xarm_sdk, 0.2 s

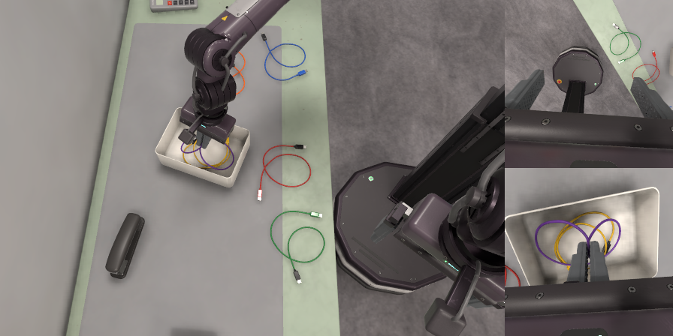R 452 -539 96, 18 -13 -98, 24 -96 17, 3. L 508 -69 448, 0 0 -100, 0 -100 0, 110. Camera 707 -175 945, -30 -25 -92, -64 76 0
right.set_servo_cartesian([452.0, -538.7, 96.1, 170.1, -7.8, 15.6])
right.set_gripper_position(24)
left.set_servo_cartesian([508.5, -68.7, 448.0, -180.0, -0.1, 0.0])
left.set_gripper_position(850)

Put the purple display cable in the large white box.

right.set_servo_cartesian([457.9, -537.5, 59.3, 170.9, -6.1, 15.4])
right.set_gripper_position(5)
left.set_servo_cartesian([509.3, -68.8, 447.6, -180.0, -0.1, 0.0])
